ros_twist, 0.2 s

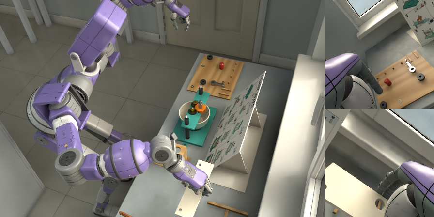R 628 -368 194, 0 0 -100, 99 -17 0, 52, tips 15 11 125, 24 79 125, 6 79 125, -10 42 56. L 402 426 254, 0 0 -100, -100 9 0, 17, tips 15 -25 124, 15 -69 126, 6 -43 74, -10 -40 66. Base. Camera 759 -954 1287, -23 62 -75, 96 25 -8

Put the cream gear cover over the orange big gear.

right_twist: {linear: {x: -0.003, y: 0.000, z: 0.000}, angular: {x: 0.00, y: 0.00, z: 0.00}}
right_gripper: {position: 0.038}
right_thumb: {thumb_x: 0.000, thumb_y: 0.000, thumb_z: 0.000}
right_index: {index_x: 0.000, index_y: 0.000, index_z: 0.000}
right_middle: {middle_x: 0.000, middle_y: 0.000, middle_z: 0.000}
right_ring: {ring_x: 0.000, ring_y: 0.000, ring_z: 0.000}
left_twist: {linear: {x: 0.000, y: 0.000, z: 0.000}, angular: {x: 0.00, y: 0.00, z: 0.00}}
left_gripper: {position: 0.017}
left_thumb: {thumb_x: 0.000, thumb_y: 0.000, thumb_z: 0.000}
left_index: {index_x: 0.000, index_y: 0.000, index_z: 0.000}
left_middle: {middle_x: 0.000, middle_y: 0.000, middle_z: 0.000}
left_ring: {ring_x: 0.000, ring_y: 0.000, ring_z: 0.000}
cmd_vel: {linear: {x: -0.039, y: 0.149}, angular: {z: -0.15}}
